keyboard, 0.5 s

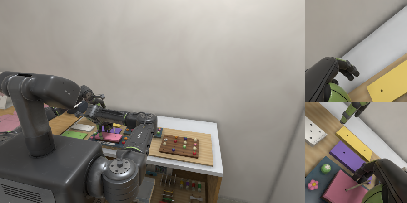R -277 630 911, 4 100 -1, 20 0 98, 54, tips 15 11 125, 24 81 125, 6 80 126, -10 43 56, -22 41 51. L -349 599 1106, 1 100 0, -25 0 -97, 69, tips 15 -5 125, 24 -89 126, 7 -89 126, -10 -40 66, -22 -39 59. Base. Camera 1536, 0 42 91, 100 -1 0

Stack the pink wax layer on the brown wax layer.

R> z17 thumb 0 -12 0 index 0 10 0 middle 0 11 0 ring 0 -2 6 little 0 -2 5
